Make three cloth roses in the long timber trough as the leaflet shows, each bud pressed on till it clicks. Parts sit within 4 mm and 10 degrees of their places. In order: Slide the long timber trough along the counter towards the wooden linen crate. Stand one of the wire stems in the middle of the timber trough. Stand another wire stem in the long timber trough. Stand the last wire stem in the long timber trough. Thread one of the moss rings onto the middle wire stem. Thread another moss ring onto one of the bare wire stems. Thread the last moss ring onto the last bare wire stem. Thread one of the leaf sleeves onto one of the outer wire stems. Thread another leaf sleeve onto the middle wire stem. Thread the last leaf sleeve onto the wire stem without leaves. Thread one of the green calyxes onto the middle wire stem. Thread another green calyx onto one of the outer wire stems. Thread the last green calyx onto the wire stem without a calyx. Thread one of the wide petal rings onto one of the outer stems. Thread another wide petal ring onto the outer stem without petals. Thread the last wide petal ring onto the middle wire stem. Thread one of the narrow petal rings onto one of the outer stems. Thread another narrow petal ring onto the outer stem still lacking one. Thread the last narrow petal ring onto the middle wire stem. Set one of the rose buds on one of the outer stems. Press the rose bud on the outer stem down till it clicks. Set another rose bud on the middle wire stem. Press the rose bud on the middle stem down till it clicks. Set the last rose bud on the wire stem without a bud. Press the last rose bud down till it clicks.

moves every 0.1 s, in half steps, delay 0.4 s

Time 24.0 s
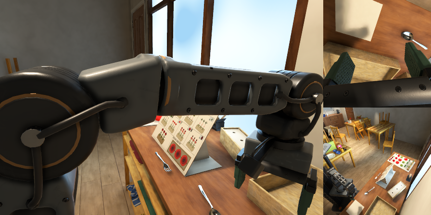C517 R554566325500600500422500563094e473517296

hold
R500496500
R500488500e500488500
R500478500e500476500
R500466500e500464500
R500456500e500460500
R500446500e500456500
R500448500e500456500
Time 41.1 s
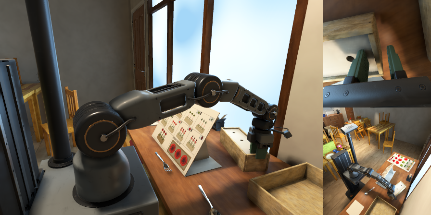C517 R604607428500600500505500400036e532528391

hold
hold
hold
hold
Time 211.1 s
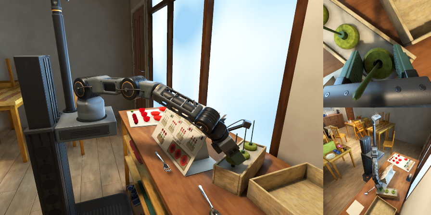C517 R575598409564577503504500400057e473539451

R500512500
R500512500
R500510500
R500510500500500500510
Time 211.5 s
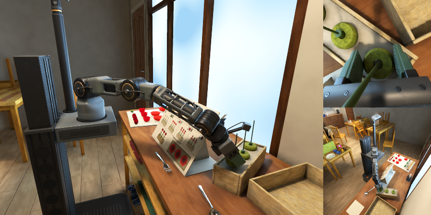C517 R575601409564577503504500400057e473540451

R500506500500500500509
hold
hold
hold
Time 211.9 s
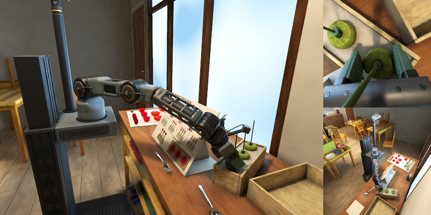C517 R575603409564577503504500400057e473543451

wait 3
R484482501
R467464499
R453444499
R453440501500498500464
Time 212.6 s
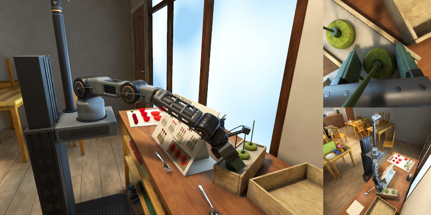C517 R575603409564577503504500400066e473543451

R462426501500496500500
R470414498502494501500
R480390499502490501500
R488374505500488500500
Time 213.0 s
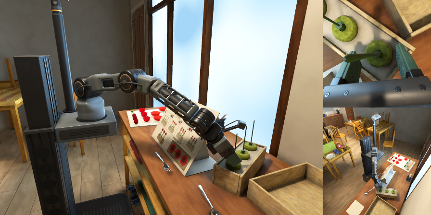C517 R569595409565576503504500400066e469523451

R492368521500486500500
R490376542500484500500
R487400576500482500500
R480428606500480500500
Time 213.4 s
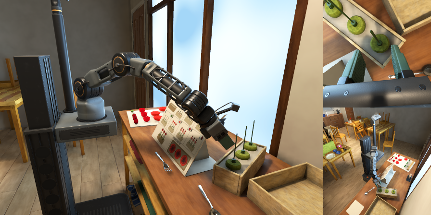C517 R563575409565576506510500400041e464509452

R477458627500482500500
R475478635502484501500
R473494639502486501500
R474500637500486500500
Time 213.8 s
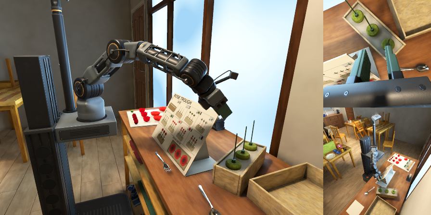C517 R561552420564576513521500402030e457495460

R474502637500486500500
R472500636502484501500
R472500636502484501500
R473500634500486500500
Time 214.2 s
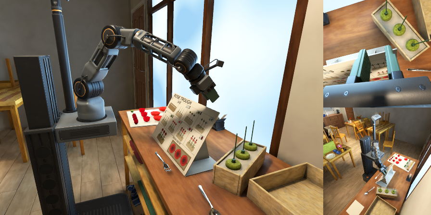C517 R555548448562576520532500405030e449482474

R474502637500486500500
R473500634500486500500
R473500634502486501500
R473500634502486501500
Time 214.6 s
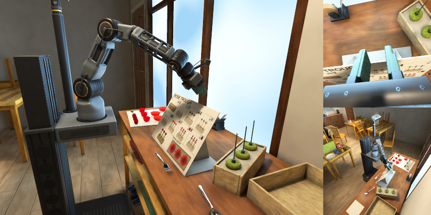C517 R550548476560576527541500409030e443476484

R475500635500486500500
R475500635500486500500
R473500634502486501500
R473500634503486499500
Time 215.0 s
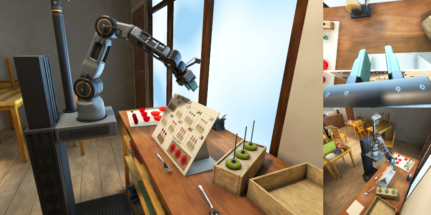C517 R544548505557575533550500413030e438473492

R475500635501484498500
R475502635500484500500
R475512635502486501500
R474520632503486499500
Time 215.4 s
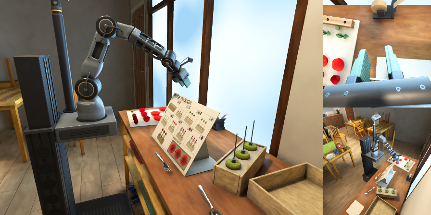C517 R538548533553576538558500419030e436473499

R476534629501486498500
R478546625500484500500
R478560621500484500500
R478570614502486501500
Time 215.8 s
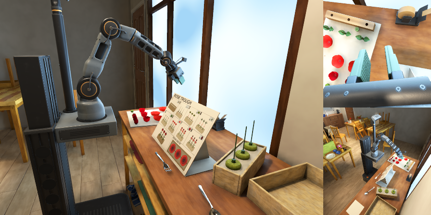C517 R533549561549575544566500425030e438475508

R479580608503486499500
R481586605501486498500
R483592601500486500500
R484592599500486500500
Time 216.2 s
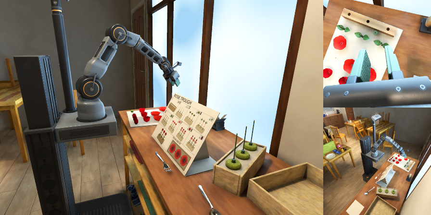C517 R528558584545575548573500432030e443480517

R485592597503486499500
R485588597503486499500
R489578589501488498500
R496564579500490500500
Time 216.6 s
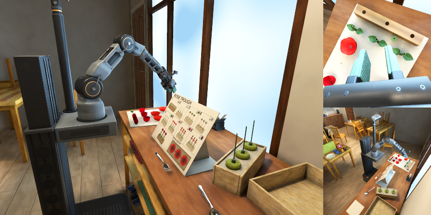C517 R523578609539575553580500440030e451496535

R504546563
R511532546
R511516523503498499500
R505504507
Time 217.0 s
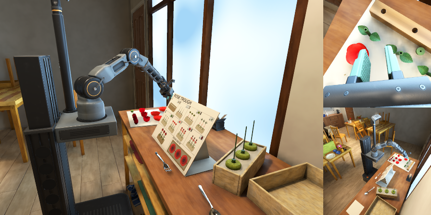C517 R519595628535575557585500448030e455514547

R503498499501500498500
hold
hold
R507510513
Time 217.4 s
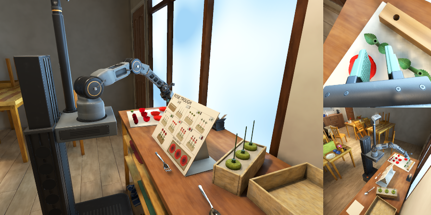C517 R520601636533574558587500450030e456523550

R512520526
R513530531
R514530530
R512530524
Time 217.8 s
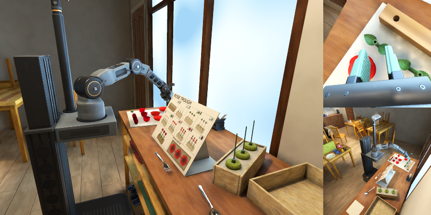C517 R521601636534574558586500450030e456524550

R509528518
R504516509
hold
hold
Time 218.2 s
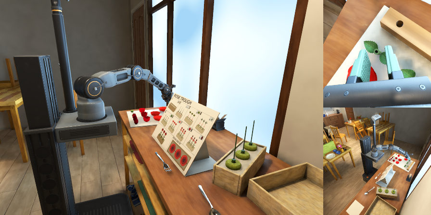C517 R523607642534574558586500450030e457539553

R500500500500500500470
hold
hold
hold
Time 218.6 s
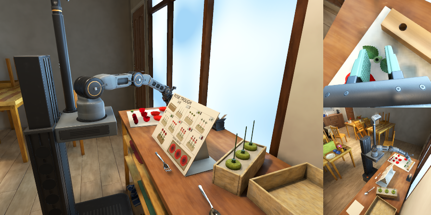C517 R524610644534574558586500450030e457543553

hold
hold
hold
hold
hold
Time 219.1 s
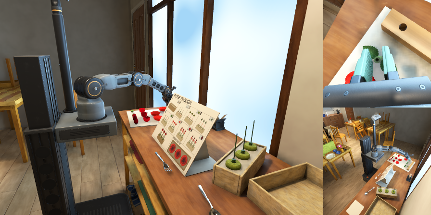C517 R524610644534574558586500450016e457543553

hold
R500476500
R501452498
R504432488
R504430473499504502500
R510422445499508502500
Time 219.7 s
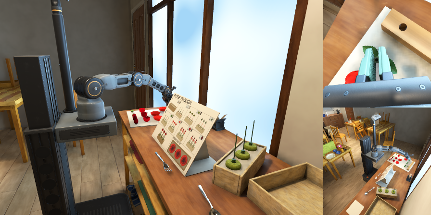C517 R524610644534574558586500450010e457542553

R514418418500510500500
R520418398500512500500
R520422389499514502500
R522424386499516502500
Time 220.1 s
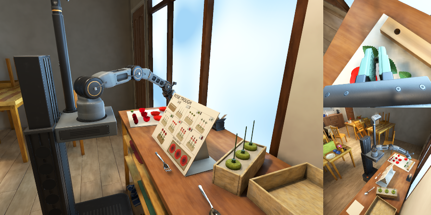C517 R525598642534574557586500449010e457531552

R522424384500516500500
R522424384498516499500
R522424386497514501500
R522424384499514502500
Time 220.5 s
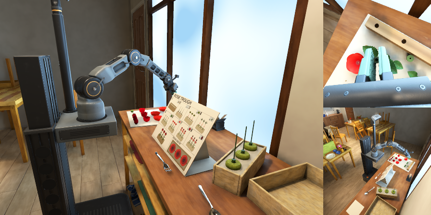C517 R529579620540574554580500441010e454502537

R524424385500516500500
R524424385500516500500
R523426386499516502500
R523432382499516502500
